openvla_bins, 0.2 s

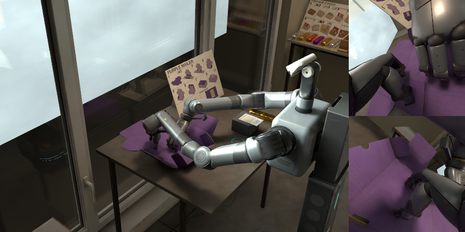R 31 152 2125, -2 85 53, -67 38 -63, 74, tips 15 0 123, 28 91 125, 6 89 124, -17 92 121. L -93 149 2146, 0 85 53, -3 53 -85, 11, tips 17 -15 108, 25 -42 64, 6 -44 75, -13 -40 67. Camera 1263, 0 -85 -53

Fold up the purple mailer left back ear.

128 128 128 128 128 128 190 128 128 128 128 128 128 128 128 128 128 128 128 129 125 128 128 128 128 16 128 121 128 127 128 140 128 128 128 128 128 128
